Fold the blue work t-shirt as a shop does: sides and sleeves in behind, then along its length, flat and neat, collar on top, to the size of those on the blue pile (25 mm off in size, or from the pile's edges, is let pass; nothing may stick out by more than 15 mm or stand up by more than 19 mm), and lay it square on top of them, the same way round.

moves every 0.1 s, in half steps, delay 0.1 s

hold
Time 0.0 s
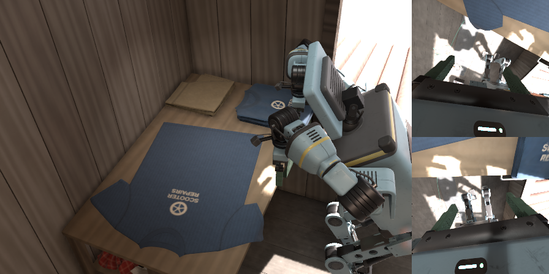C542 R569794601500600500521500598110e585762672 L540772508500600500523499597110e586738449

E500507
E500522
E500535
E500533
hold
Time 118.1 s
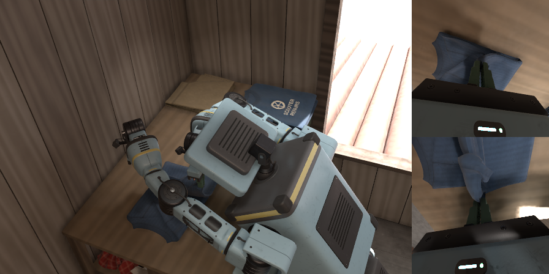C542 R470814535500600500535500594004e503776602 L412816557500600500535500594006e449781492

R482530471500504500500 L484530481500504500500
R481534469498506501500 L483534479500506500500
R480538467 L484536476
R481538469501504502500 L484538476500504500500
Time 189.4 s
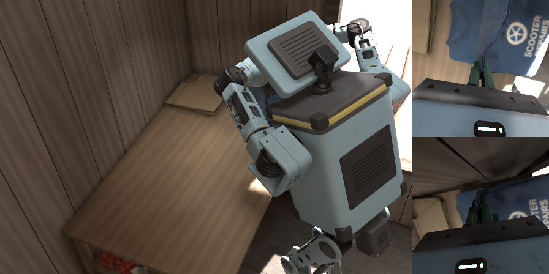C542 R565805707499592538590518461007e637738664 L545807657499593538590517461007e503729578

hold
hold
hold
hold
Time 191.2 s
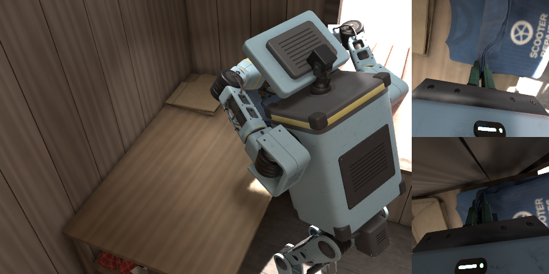C542 R560810709502593537591514460007e629740665 L541811659502593536591513460007e499734579

R481518508498500496500 L483516509498500496500
R481518508498500496500 L484518508498500496500
R481520508499498494500 L481520508498500496500
R481520508499498494500 L481520508498498496500
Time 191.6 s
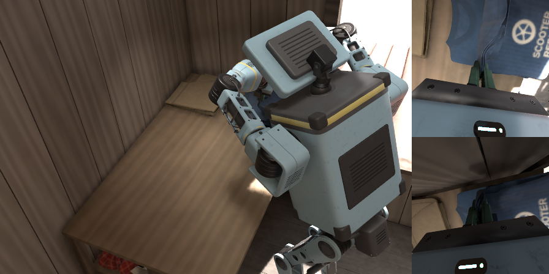C542 R556814711505594535591510459007e623742664 L537815661505594535591510460007e497738579

R481520508498500493500 L481520508499498494500
R484520508 L484520508498500493500
R484520508498500496500 L484522508498500493500
R484522508498498493500 L484522508497500495500
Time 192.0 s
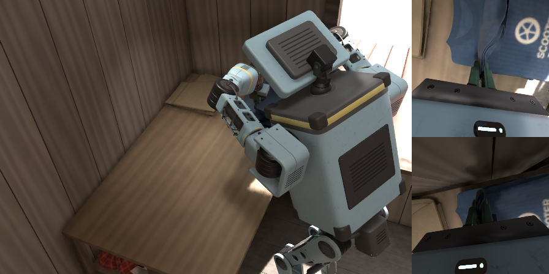C542 R552818712509594534591506459007e615746664 L533819663509594534591506460007e495743579

R484522508 L485522506498500496500
R485522506498500496500 L485522506499498494500e499518502
R487520507498500496500 L488520506499498494500e500518503
R486518504498500493500 L489520504497500495500e502520501
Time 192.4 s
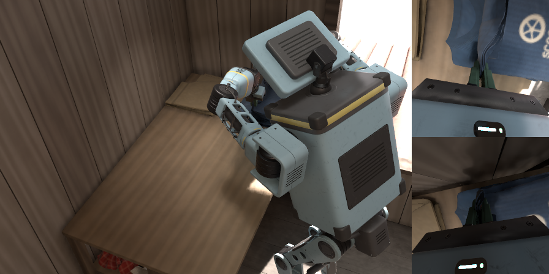C542 R549823714512594532591502460007e608750662 L529824664512594532591502460007e494748579

R489518504498500493500 L489520504497500495500
R490518503 L491518505498500493500
R493516502498500496500 L493518502
R495514503498500496500 L495514503498500496500
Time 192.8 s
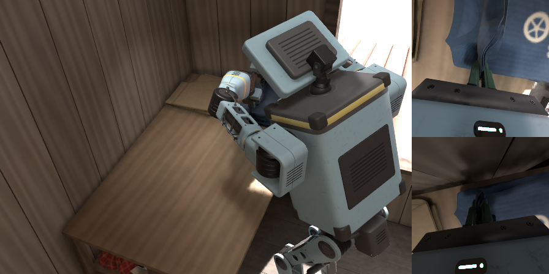C542 R547827715516594530591498460007e601754660 L527828665516594530591497459007e495753579

R493514502498498496500 L495512503498498496500
R496508502 L497508500
R500502500501500498500
L500500500
